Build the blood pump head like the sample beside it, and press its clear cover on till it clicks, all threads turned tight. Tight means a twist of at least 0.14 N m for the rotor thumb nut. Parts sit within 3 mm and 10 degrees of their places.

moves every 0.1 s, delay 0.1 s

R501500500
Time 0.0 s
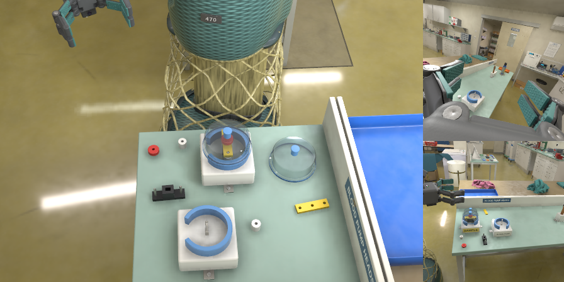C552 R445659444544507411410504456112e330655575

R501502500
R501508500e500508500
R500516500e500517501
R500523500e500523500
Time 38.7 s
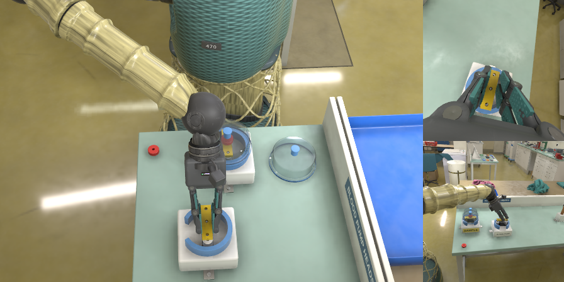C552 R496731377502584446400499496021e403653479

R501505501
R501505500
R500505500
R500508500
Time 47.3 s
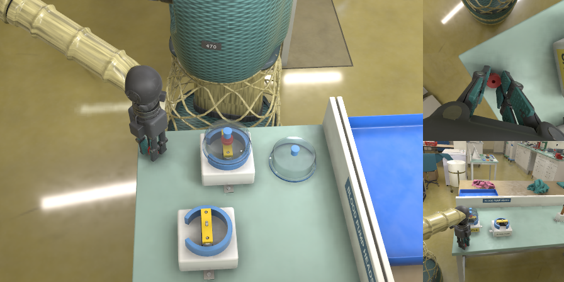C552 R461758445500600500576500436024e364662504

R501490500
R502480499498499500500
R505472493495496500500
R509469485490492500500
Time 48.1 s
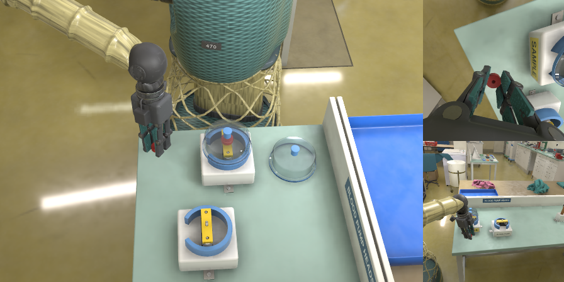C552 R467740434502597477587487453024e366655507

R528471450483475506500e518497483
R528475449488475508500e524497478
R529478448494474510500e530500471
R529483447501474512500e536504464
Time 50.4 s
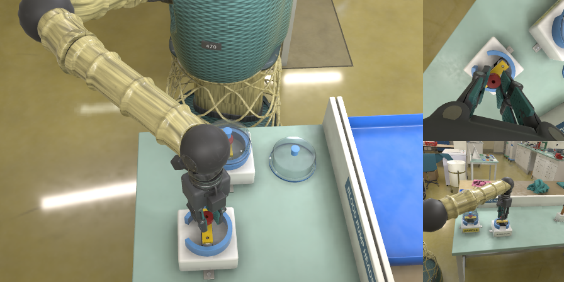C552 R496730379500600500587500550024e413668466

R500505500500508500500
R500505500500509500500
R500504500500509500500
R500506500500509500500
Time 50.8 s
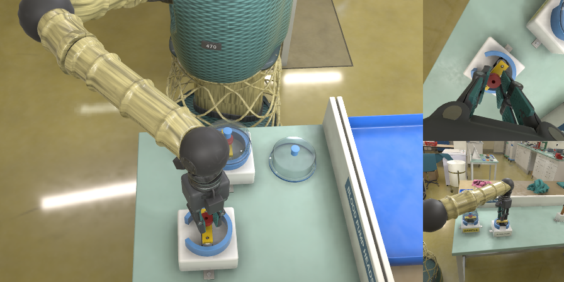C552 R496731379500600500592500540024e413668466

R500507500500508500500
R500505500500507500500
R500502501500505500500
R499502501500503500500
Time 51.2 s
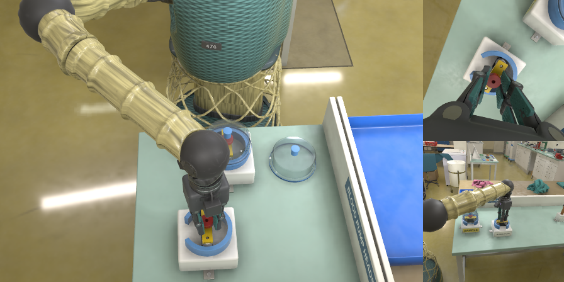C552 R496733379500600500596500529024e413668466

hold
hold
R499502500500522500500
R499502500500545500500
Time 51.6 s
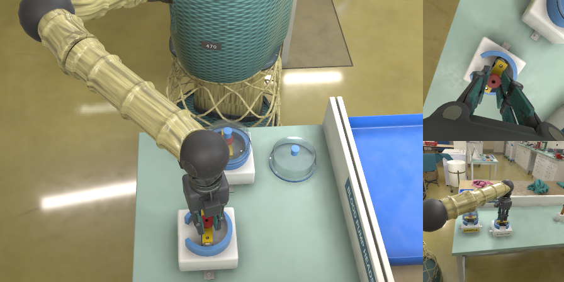C552 R496733379500600500597500524024e413668466

R499502500500554500500e508483506
R499502501500555500500
R499502501500555500500
R499502500500555500500e512482507
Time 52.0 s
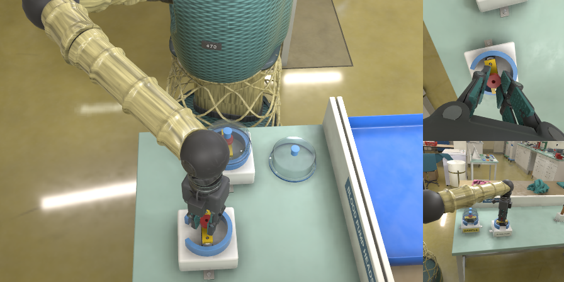C552 R496733379500600500585500447024e416662468

R499502500500555500500
R499502500500555500500
R499502500500555500500e515481508
R499502501500555500500
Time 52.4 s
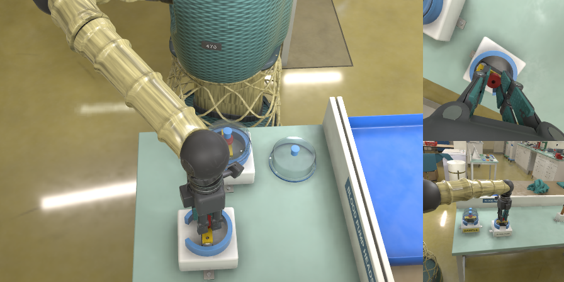C552 R496733379500600500520500402024e421654471

R499502501500555500500
R499502500500555500500e520480509
R499502500500555500500
R499502500500555501500
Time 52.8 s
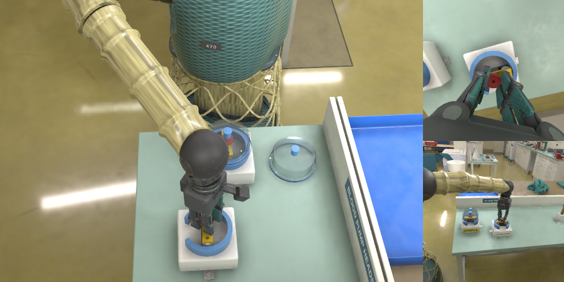C552 R496733379501600500442500419024e429646474

R499503500501555500500e525483509
R499503500500555500500
R499503500500555501500
R499503500501555501500e530486509
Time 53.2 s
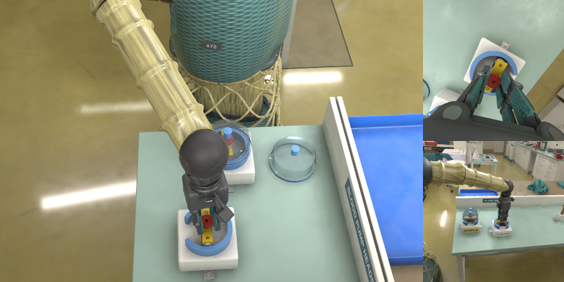C552 R496733379501600500401501487024e439638478

R499503500501555501500
R499503500500555501500
R499503500500554501500
R499503500500553501500e520495505
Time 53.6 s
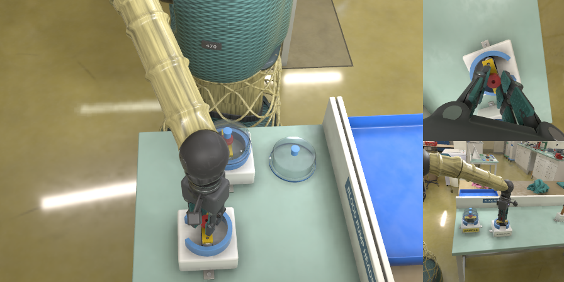C552 R496733379501600500423500563024e450633482

R499503500500553501500e508499502
R499503500500552500500e502501500
R499503500500552500500e501501500
R499503500501553500500e501501499
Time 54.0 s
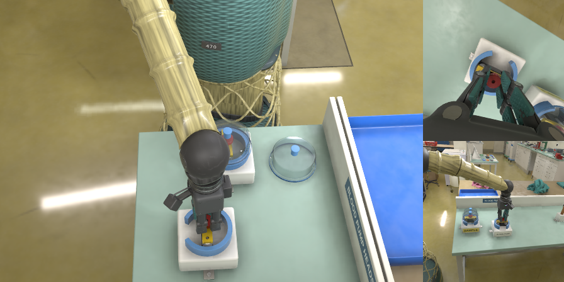C552 R496733379500600500490500599024e455632484

R499503500500553500500e500500499
R499503500500552500500e499501499
R499503500500538500500e499501499
R499503500500518500500
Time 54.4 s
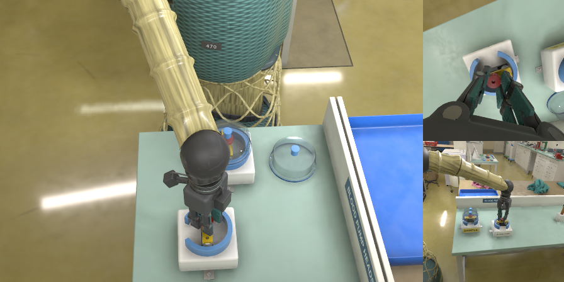C552 R496734379500600500561500579024e455632484

hold
hold
R500500500
hold
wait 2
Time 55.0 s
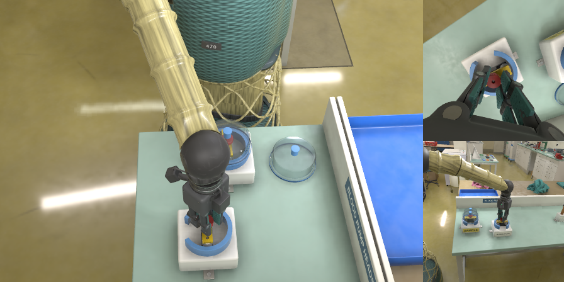C552 R496734379500600500567500574024e456631484

R500500500500500500513
hold
hold
R500500500
R500500500500498500500
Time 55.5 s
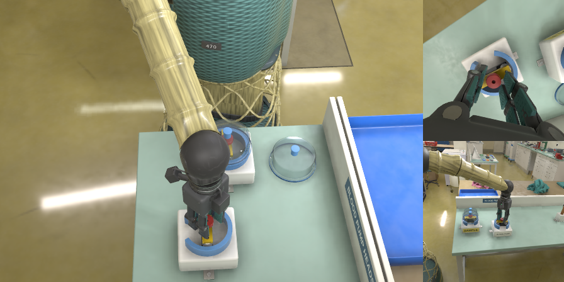C552 R496734379500600500567500574037e456631484

R500501501501480500500e468512489
R500502501501460500500e437527479
R497502499500450500500e441529480
R498501499499448499500
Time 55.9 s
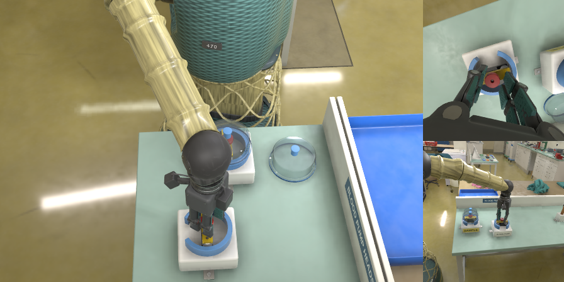C552 R496734380500600501542499591037e442637479

R503499501500448500500
R501499501500448500500
R499501499500448500500
R499500500500448500500
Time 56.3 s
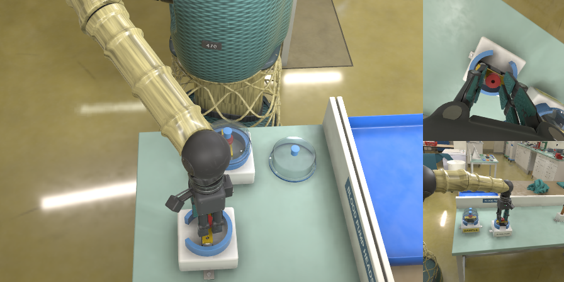C552 R496734379500600500466500594037e429646474

R501499500500448500500
R501500500500448500500
R500500500500448500500
R501500501501448500500
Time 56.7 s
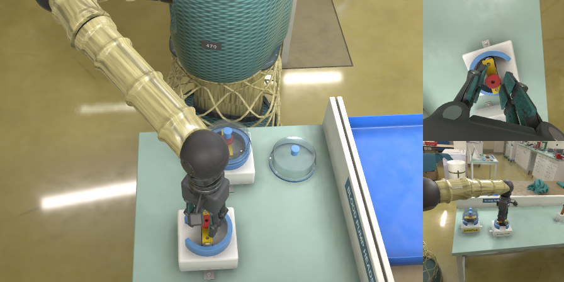C552 R495734379500600500409500542037e421654471

R501500501501451500500e494511496
R500500500500454500500e496506498
R500500500500453500500
R500500500500450500500
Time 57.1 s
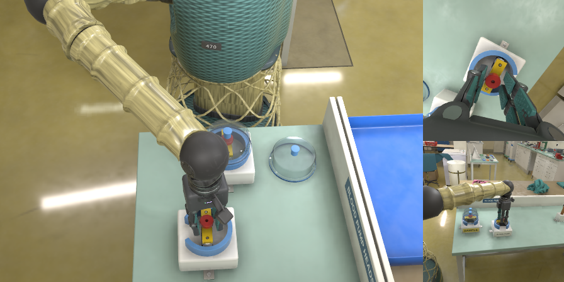C552 R495734379500600500405500470037e418659469

R500501500500448500500
R501500500500448500500
R501499500500448500500
R500500500500448500500
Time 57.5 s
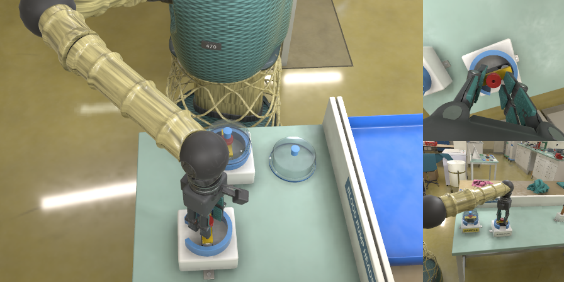C552 R496734379500600500452500412037e414666466

R500500500500448500500
R500500501500448500500
R500500500500448500500
R500500500500448500500
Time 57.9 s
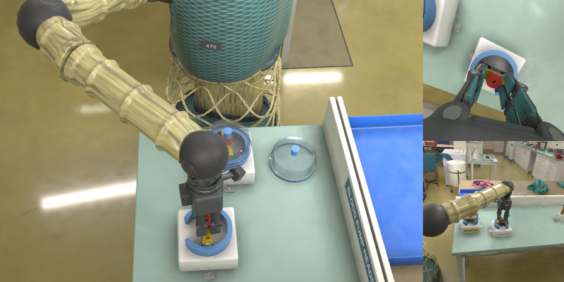C552 R495734379500600500528500404037e411673464

R500500500500448500500
R500500500500448501500
R501500500500448500500
R501499500500448500500
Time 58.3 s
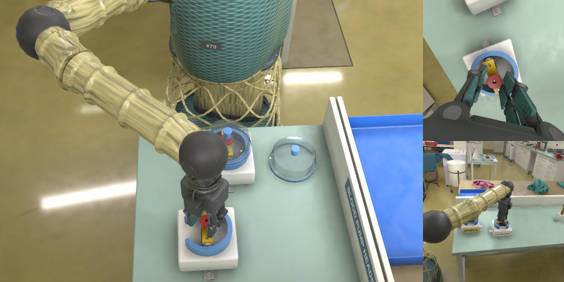C552 R495734379500600500588500452037e409678463

R500500501500461500500
R500500500500482500500
hold
hold
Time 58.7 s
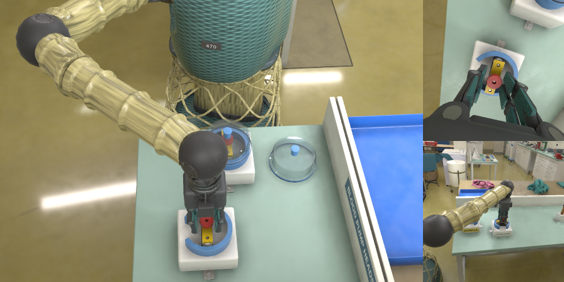C552 R495734379500600500600500505037e408682462

R500500501500500500484
hold
hold
R499500500500501501494
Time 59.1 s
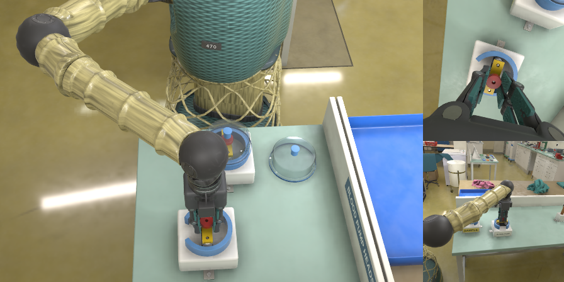C552 R496734379500600500600500505025e408682461

hold
R499500500500514500500
R499500500500534500500
R499500500500547500500
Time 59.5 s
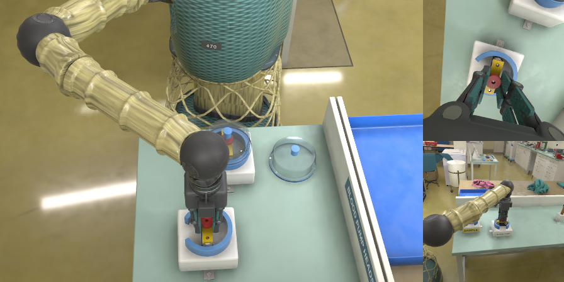C552 R496734379500600500600500497024e409682462

R499500500500552500500
R499500500500553500500
R499500500500553500500
R499500500500553500500
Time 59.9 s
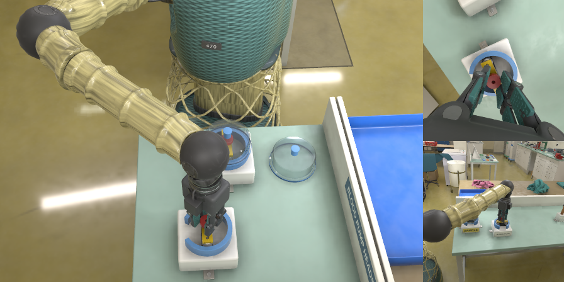C552 R496734379500600500572500431024e410677463

R499500500500552500500
R499500500500552500500e506482506
R499500501500553500500
R499500501500553501500
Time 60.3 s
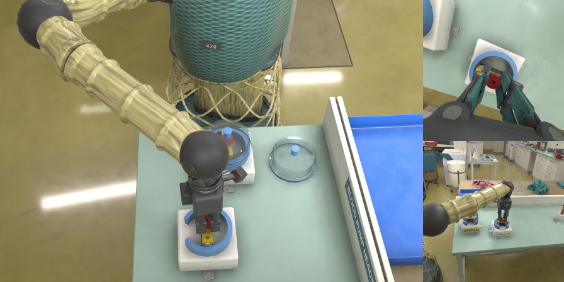C552 R496734379501600500503500400024e412671465

R499500501501552501500
R499500501501552500500
R499500501500553500500
R499500501500553500500
